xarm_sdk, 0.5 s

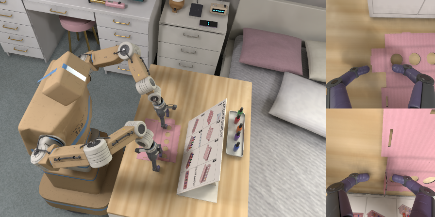R 543 -131 4, 34 -1 -94, 0 100 -1, 47, tips 0 -32 130, 0 32 130. L 542 116 3, 34 -3 -94, 1 -100 4, 47, tips 0 33 131, 0 -31 131. Base. Camera 586 -772 1404, -5 57 -82, 99 16 5
right.set_servo_cartesian([543.2, -130.8, 4.1, -179.4, 20.1, -179.6])
right.set_gripper_position(318)
right.move_thumb(0.0, -32.0, 129.9)
right.move_index(0.0, 31.8, 130.3)
left.set_servo_cartesian([542.4, 116.2, 3.2, 177.8, -19.9, 1.4])
left.set_gripper_position(319)
left.move_thumb(0.0, 32.6, 131.2)
left.move_index(0.0, -31.3, 130.7)
base.move(0.0, 0.0, 0.0)

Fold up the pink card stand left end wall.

right.set_servo_cartesian([542.6, -130.4, -4.9, -178.7, 20.1, -179.3])
right.set_gripper_position(319)
right.move_thumb(0.0, -32.0, 129.8)
right.move_index(0.0, 32.0, 131.2)
left.set_servo_cartesian([542.2, 111.6, -0.2, 175.7, -20.1, 1.9])
left.set_gripper_position(326)
left.move_thumb(0.0, 32.7, 130.4)
left.move_index(0.0, -32.1, 130.6)
base.move(0.1, -0.1, 0.0)
